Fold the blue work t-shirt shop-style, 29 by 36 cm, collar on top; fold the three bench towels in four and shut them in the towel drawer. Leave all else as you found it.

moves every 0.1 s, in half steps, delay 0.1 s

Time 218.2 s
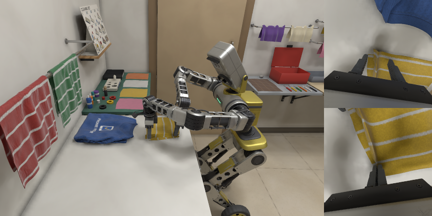C528 R523683503483599499497500600003e533612573 L485682500500600500498500600058e539625452

L509508501503498500500
L507510500503498500500
L504514501
L502514501
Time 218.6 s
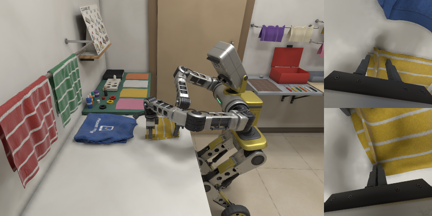C528 R523683503483599499497500600003e533612573 L487683500500600502497498600045e539626450

L500512500
L500512500
L500510500
L501510498
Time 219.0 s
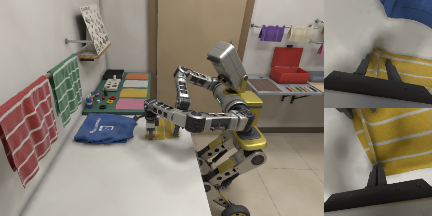C528 R523683503483599499497500600003e533612573 L487686500500600502497498600045e539627449

R500502500
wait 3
L500510500501500498495
L500510503
L499510504501500498494
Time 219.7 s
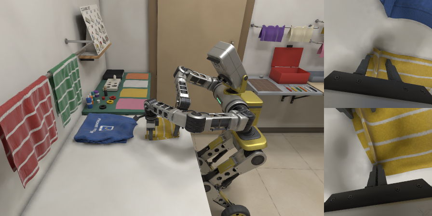C528 R523683503483599499497500600003e533612573 L487686500500600502496498600041e539627449

L501510506
L501510506500502500494
L501510508
L501510508501500498495
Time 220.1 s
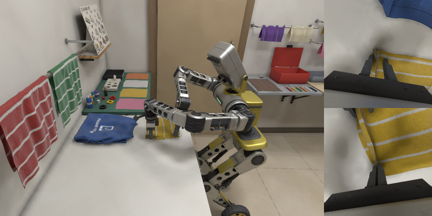C528 R523683503483599499497500600003e533612573 L487686501500600502497498600029e539627450

L501510508
L500510507500500500495
L500510507
L500508507500500497495
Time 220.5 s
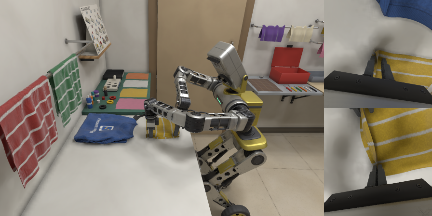C528 R523683503483599499497500600003e533612573 L487686502500600502496498600019e539627451

L501508508
L501510508500500500493
L500510510500502500493
L500508510
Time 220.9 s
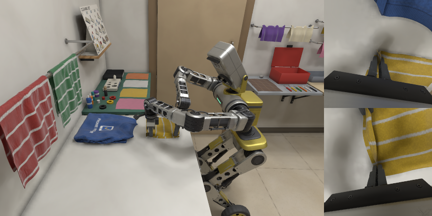C528 R523683503483599499497500600003e533612573 L487686503500600502496498600007e538627452

hold
hold
L500510503
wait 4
R500498500 L502504501
R499494502 L500496503498500499500
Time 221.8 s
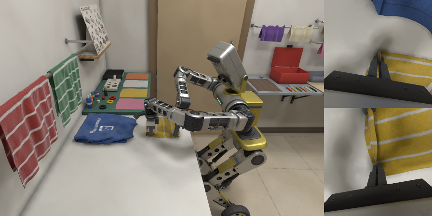C528 R523683503483599499497500600003e533612573 L487686505500600502497498600007e538627453

R499490504500502500500 L500486503
R499484504 L500476503496500499495
R501480506 L499472504
R499480509 L500474507e499482512
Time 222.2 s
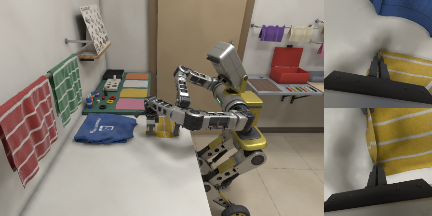C528 R523681503483599499498500600003e533611574 L487683505500600501497499600004e538626454

R499480512 L499474509e503478510
R499478512 L500474510e500484510
R500482510 L500480510
R500486507 L498486506
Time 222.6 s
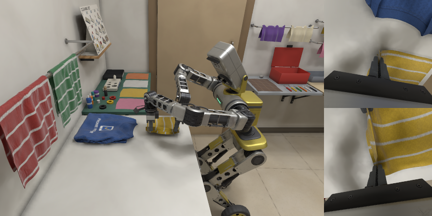C528 R523676506483598499498500600003e534609577 L487677507501600500497500600004e538622456

R499494504502500501500 L499494504
R500498503
hold
hold
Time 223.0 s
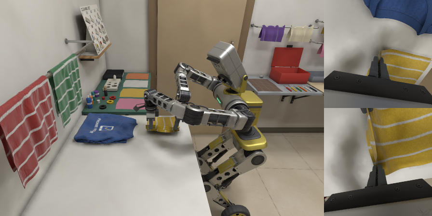C528 R523674507482598500498500600003e534608578 L487675508501600500497500600004e538621457

R498492506 L499492504
R498482513 L498484510
R498472520 L498474520
R498466528498498499500 L497472525
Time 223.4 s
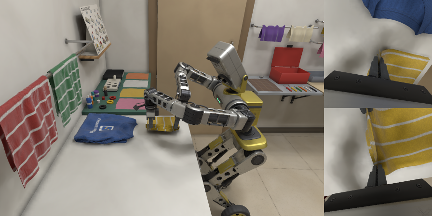C528 R523673508482598500498500600003e534607579 L486674509501600500497500600004e538621458

R497468535e508480537 L496472529
R497474539 L497476532
R497478542 L497480535
R498482545 L497486539
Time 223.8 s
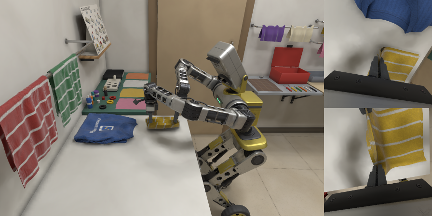C528 R522666515482598499497501600003e536603587 L486668515501600500497500600004e537619465

R498484548 L496488544
R499486550 L495490545
R498494552 L494496543500500503500
R497502549 L496502541
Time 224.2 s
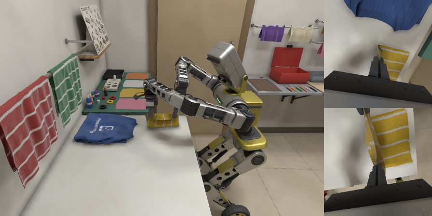C528 R522662526483598499497501600003e537602598 L485665524501600500497500600004e536618474

R497510547 L496508541
R498518545e508506540 L497514539
R497524542 L496520537
R500526539 L496522534e501510537
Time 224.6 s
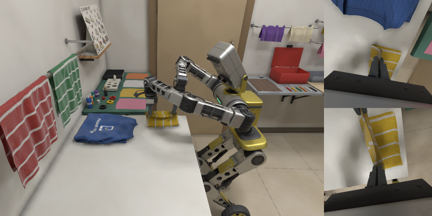C528 R521664536483598499497501600003e539604608 L484666533500600500497500600004e536620483

R499528533 L496524529e500508534
R499528529 L499522526
R499526526 L498524523
R499526526 L497524522500500500500
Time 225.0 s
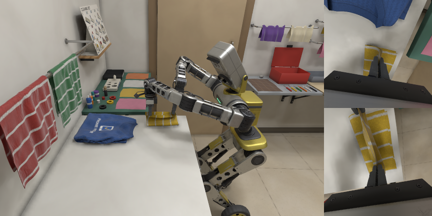C528 R521670544483598499497500600003e540607615 L484671540500600500497500600004e536622490

R498528523 L498524520
R501530520 L499524519
R500530517 L500526514
R500528514 L499528512
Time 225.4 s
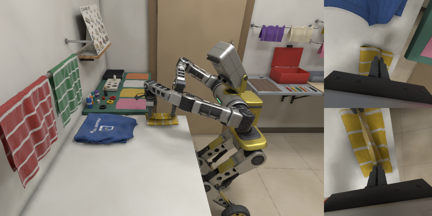C528 R520676549483598499497500600003e540610620 L483676544500600500497500600004e536626495

R499524509 L499522509
R501518506 L498516506
R500510503
hold
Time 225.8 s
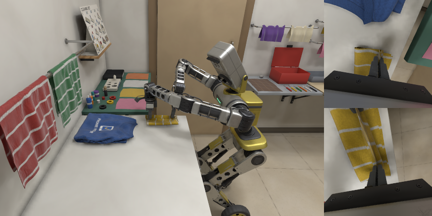C528 R520681551483598499497500600003e540613621 L483681546500600500497500600004e536629497

hold
hold
hold
R502500504500500500510 L499500504500500500510
R503500510500500500525 L499502509500500500524
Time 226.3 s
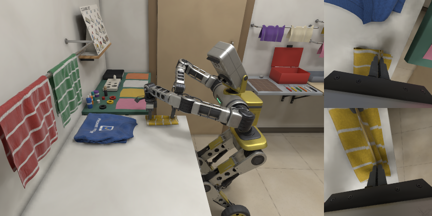C528 R520682551483598499497500600003e540613621 L483682546500600500497500600004e536629497

R501500516 L501502516
R499498519501500498518 L502500518498500499518
R498498520 L501498520
R499496519 L501498520500500500500
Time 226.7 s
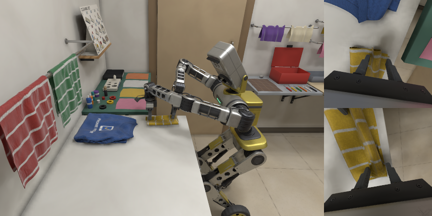C528 R520682554483599499497500600046e541614624 L483682550500600500497500600046e538630502

R500488514e512490514 L501490516
R500478510 L501480508e506500509
R501472506e509486504 L503470502e504494498
R500468500 L501468496
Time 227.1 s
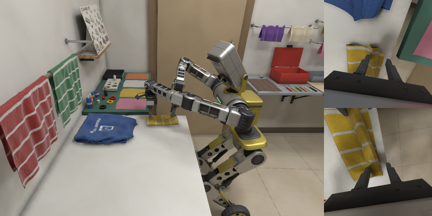C528 R520678557483599499497500600046e543612627 L484678553500600500497500600046e540630508

R500464493 L500462493
R502460490 L502458487
R504468488 L503466482
R502476490 L503476485
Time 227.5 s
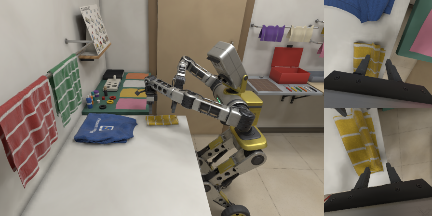C528 R521670556483599499497500600046e545609627 L484671550500600500497500600046e540627507

L503488492
R500496497
L500500500
hold
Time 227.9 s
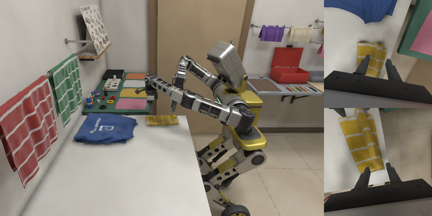C528 R521668555483599499497500600046e545608625 L484668549500600500497500600046e539625503

R501502498500500500496 L500500497500500500496
R499506487502500501500 L501504491
R497510473502500501491 L504510481502500501488
R496516461502500501500 L506516467504500501500
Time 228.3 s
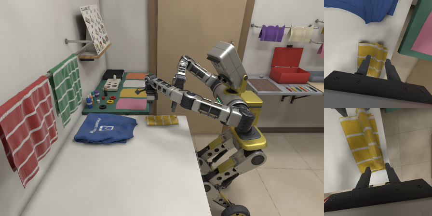C528 R521669553483599500497499600032e544608624 L485669548500600500497500600032e538625501

R497520452504500501490 L508522461506500499490
R496522453 L508524464
R496524461504500501491e482498453 L507524469503500500491
R498524472 L506524477504500501500e493508458
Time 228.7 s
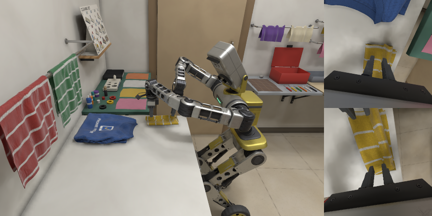C528 R520673543483598503497497600013e539608614 L486673540500600503497497600013e534627486

R498524479503500502500 L503526485e497508469
R500528490 L500528493503500500500
R500530497 L500530497
R500528500 L500528500
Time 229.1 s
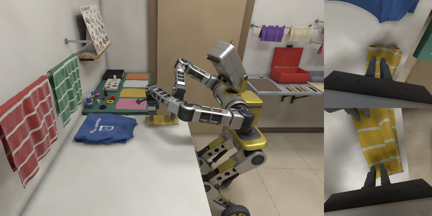C528 R520680540482598505497494600013e535609607 L487680537500600505497495600013e533631479

R500526500 L500526500
R500522500 L500522500
R500516500 L500516500
R502510501500500500497 L500510500
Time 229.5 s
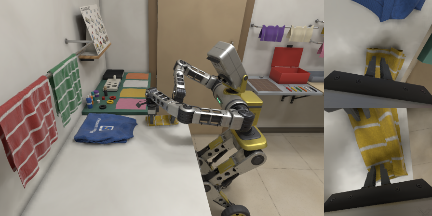C528 R519684539482598505497495600013e534611606 L487684537500600505497495600013e533633479

L500506500
R500506503 L500506500500500500497
hold
hold
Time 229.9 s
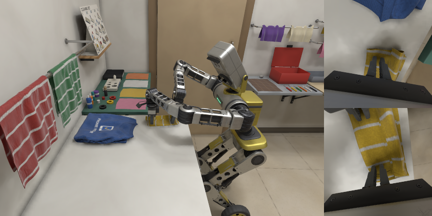C528 R520684539481598504497495600010e534611606 L487685537499600505497495600010e533633479

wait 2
R500506503501500498507 L499504502501500498508
R499504504501500498518 L500504503500502497519
R498504506 L501504506
R500504507502500497511 L500504507500500500511
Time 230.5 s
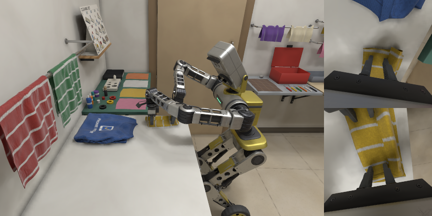C528 R519684540482598504497495600028e534612607 L487685537500600505498495600029e533633479

R500504507 L500502510
R500504507501500498510 L500504510501500498510
R501502508 L500502510
R500504507503500500510 L500502510500500500510
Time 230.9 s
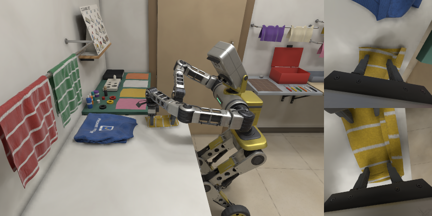C528 R519684541483598504497495600050e535612608 L487685539500600505497495600050e533633481

R500504507 L500504510
R499504509501500498511 L499504509500500500510
R499504509 L499502512
R500504507503500500510 L500502510501500498510
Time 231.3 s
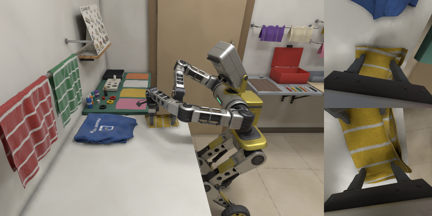C528 R519684542483598504497495600071e535612609 L487685541500600504497496600071e533633483

R500502507 L500502510
R500504507503500500510 L499504509503500500510
R500504510 L500502510
R500504510503500500510 L500502510500500500510
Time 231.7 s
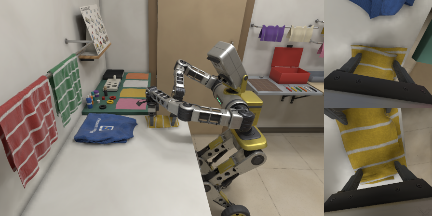C528 R519684543483598504497495600091e535612610 L487684543500600505497495600091e533633485

L499502512
R500504507503500500505 L499502509503500500505
R500504507 L500502507
R500504507 L500504507
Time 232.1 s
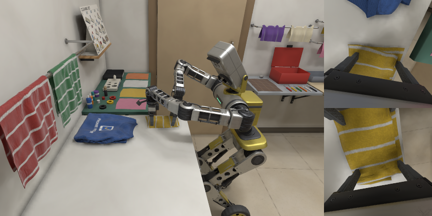C528 R519684545483598505497495600106e536612611 L487684544500600505497495600106e534633487

hold
hold
hold
R506504502 L506502499
R513504499 L513502499
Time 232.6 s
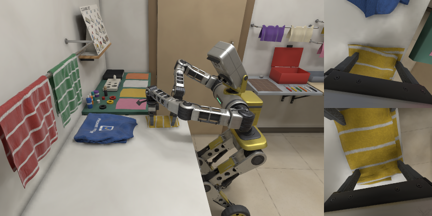C528 R519684545483598505497495600106e536612612 L487684545500600505497495600106e534633488

R521504498 L521502498
R526504494 L526504494
R529504494e501488488 L529504494e498494472
R531504495 L529502494
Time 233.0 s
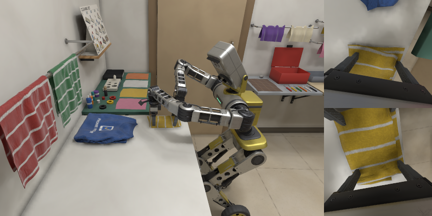C528 R523684544483598505497495600106e536611611 L491684544500600505497495600106e533633483

R531504495 L531502495
R530504492 L529504494
R533504491 L531504495
R533504491 L532502493
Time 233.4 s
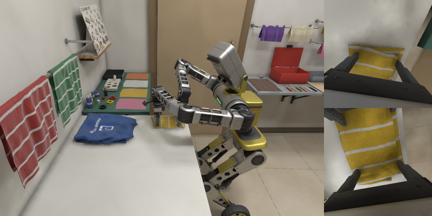C528 R529684542483598505497495600106e536609609 L497684543500600505497495600106e533632478

R532504493 L532502493
R532504493 L531504495
R531504495 L528504495
R525502496 L525502496
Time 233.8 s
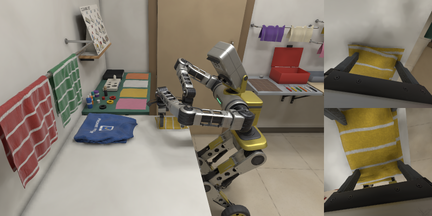C528 R537684540483598505497495600106e536608605 L504684541500600505497495600106e533632472

R521498498 L524502497
R520494499 L520502499
R514486500 L514502500
R510480500500500500497 L510502500500500500497
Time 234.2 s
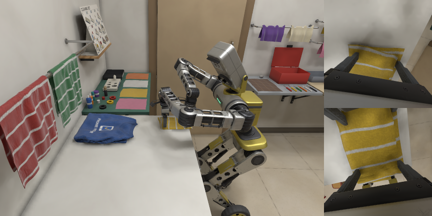C528 R541683540483598505497494600106e536607604 L508684541500600505497495600106e533632470

R506478499 L506494499
R503476502500500500495 L503482500501500498497
R500474503 L501468498
R500472503e511482508 L500458497
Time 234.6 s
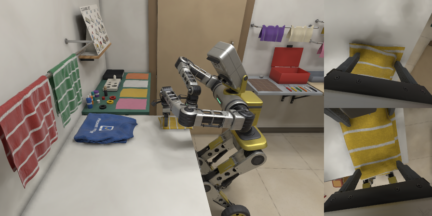C528 R542678540483598505497494600101e537605605 L509683540500600505497495600100e534631470

R502476501 L498460499
R502482501 L500468500
R499490502 L500484500
hold
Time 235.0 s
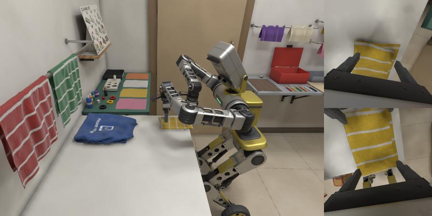C528 R543673540483598505497494600101e539602606 L509675540501600505497495600100e534628470

hold
hold
R495498507503494502497 L497496490498506503497e501488498
R490494515507486505500 L494492481494514505494
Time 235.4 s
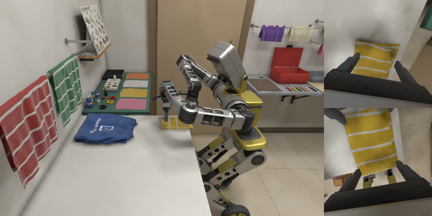C528 R542673541483598505497494600101e539602607 L509674540500600505498495600100e534627470

R481490523510480507495 L490488469489522509500
R476486530511474508491 L488486462486526512495
R473484532513472509500 L487482459486528512500
R471484531513472509495 L484482460486530512495
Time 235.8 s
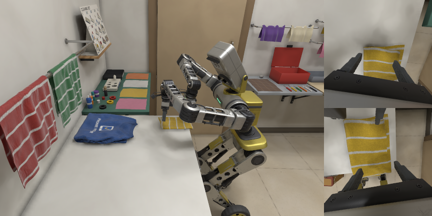C528 R538670546476597509481486597089e541601610 L507671533493600497515504599089e535624467

R469484530513472509500 L483482461486530512500
R469482527515470510495 L485482462486530512496
R469482523515472510500 L485480465485530514500
R467484519513472509496 L484480467485528514495
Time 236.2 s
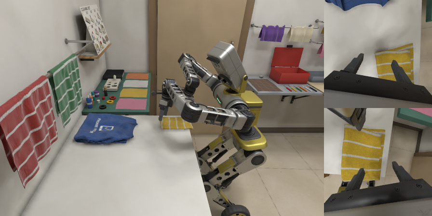C528 R531666552467594513461474589079e543601615 L504667525482598490536516592080e537621463

R466484517513472509500 L483482468486528512500
R466482513513472509495 L482482470486530512496
R467480509515472510500 L482480473486530512500e512480479
R465480505515472510497 L483480476486528512497
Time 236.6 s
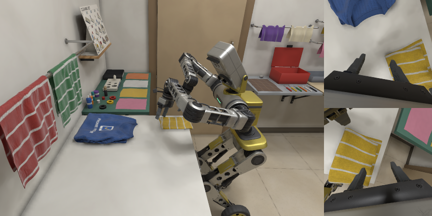C528 R524663555458590514446463576070e545601619 L500663518470594486553529580071e539618458

R463480501513472509500e507494505 L482480477486528512500
R461482500513472509497e507494505 L482480477486530512496
R460480498513470509500e507496505 L482478477486530512500
R456478496513470509497 L482478477486530512497
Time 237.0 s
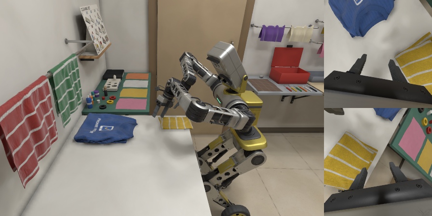C528 R516659556449585513434452558064e546600620 L496658513457589485566542563064e541614453

R455478495513472509500 L479480478486528512500
R453480497515472510497 L478478479488528514497
R453480497515472510500 L479478481488530514500
R455478495512472511497 L479478481485530514497
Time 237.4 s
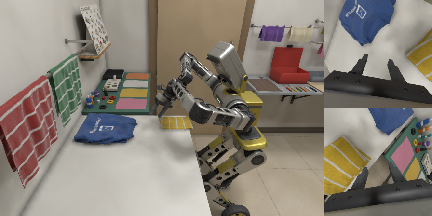C528 R505653555440579509427440534058e546601621 L491653508444582488573556540058e545613446

R455478495512472511500 L478480482485530514500
R453478497513472509497 L478480487486530512497
R455480498513470509500 L480478491486528512500
R458480497512472511500 L480478491488528514500
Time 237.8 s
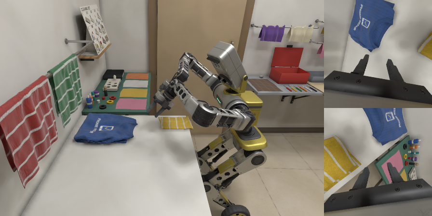C528 R495649554433574503427433512052e547602623 L486648504434575493573566516052e548613441

R461480497511476515500 L480480493488524516500
R462480495509482519496e504498505 L481482496491518520497
R464482499504490525500e503498502 L480482501495510528500
R466480500501498533500 L478480499499504533500
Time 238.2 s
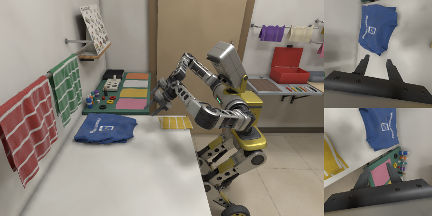C528 R487645554425566498434425498048e547603624 L482644504425566497566575502049e549613438

R467482499499500536500 L480482498499500533500e503502495
R467482499497500535500 L481482499499498536497e502500497
R468482500497500535500 L483482500499500536500
R470482498499500536496 L481484499500500534500
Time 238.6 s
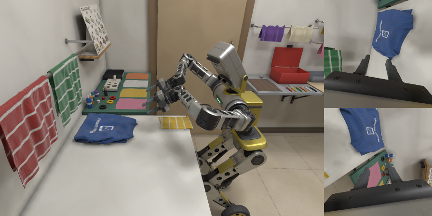C528 R480641554410544497456410499048e546604624 L478640504410544497543590501046e550614437

R470484498499500536500 L480484498500500534500
R470484498499500536500 L480484501497500535497
R471484499499500536500 L482482502497500535500
R474482499499500533500e487514491 L483484500500500534500
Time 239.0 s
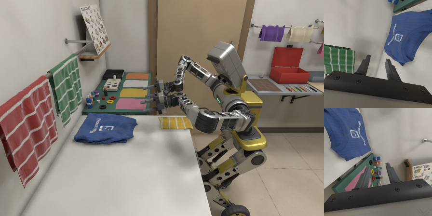C528 R473637553402519497481402499044e543608623 L474637503402519497519598500043e549617436

R480486501498500528500e490510490 L486488500499500529500
R487490498499500522497 L488490499498500520500
R493496500500500510497 L496494499499500512500
R497498500500500503500
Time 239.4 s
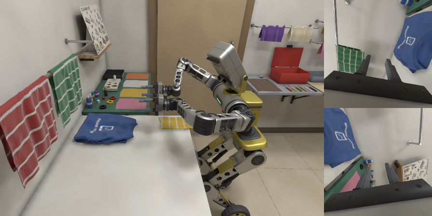C528 R469635553400500497500400500041e541611621 L471634503400500497500600500043e547621437

L500500500
R500500500
hold
hold
B500500502
